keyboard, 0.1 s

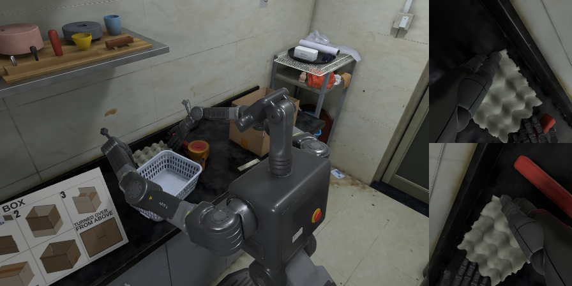R -238 830 1153, -86 23 -46, -2 88 47, 28, tips 55 104 74, 27 143 96, 5 150 106, -18 145 98, -40 123 85. L -334 830 1075, 61 22 76, 45 -88 -11, 30, tips 56 -104 74, 27 -143 97, 5 -153 101, -17 -145 98, -40 -123 85. Base. Camera 934, 1 60 80, 100 -2 0

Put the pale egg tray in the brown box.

R> a2 s2 L> d1 f1 w2 x1 ring -1 -3 -4
